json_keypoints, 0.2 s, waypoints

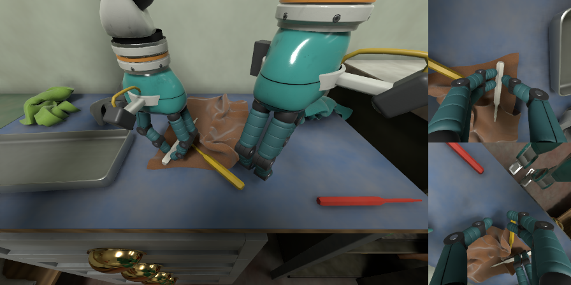R 336 -76 889, 0 0 -100, -71 70 0, 24, tips 0 -21 145, 12 20 147, -12 20 146. L 398 84 842, 1 0 -100, 28 96 0, 7, tips 0 12 145, 12 -12 146, -12 -13 146. Base. Head 0 43. Camera 191 0 1049, 73 0 -68, 0 -100 0
{"right": {"points": [336.1, -75.3, 1008.8, 352.0, -91.1, 888.9, 320.3, -60.0, 888.8], "thumb": [0.0, -21.3, 145.3], "index": [11.5, 20.1, 146.9], "middle": [-11.5, 20.3, 146.3]}, "left": {"points": [395.9, 84.3, 962.4, 401.3, 97.0, 842.5, 393.8, 71.0, 842.4], "thumb": [0.0, 11.6, 144.9], "index": [11.5, -12.1, 146.4], "middle": [-11.5, -13.1, 146.0]}, "base": [0.0, 0.0, 0.000], "head": [0.003, 0.749]}

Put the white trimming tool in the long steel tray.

{"right": {"points": [336.1, -75.3, 1008.9, 352.1, -91.2, 888.9, 320.3, -59.9, 888.8], "thumb": [0.0, -21.4, 145.2], "index": [11.5, 20.2, 146.9], "middle": [-11.5, 20.4, 146.3]}, "left": {"points": [396.0, 84.3, 962.8, 400.4, 93.6, 842.8, 394.9, 74.4, 842.8], "thumb": [0.0, 6.6, 142.9], "index": [11.5, -7.0, 144.4], "middle": [-11.5, -10.4, 144.9]}}
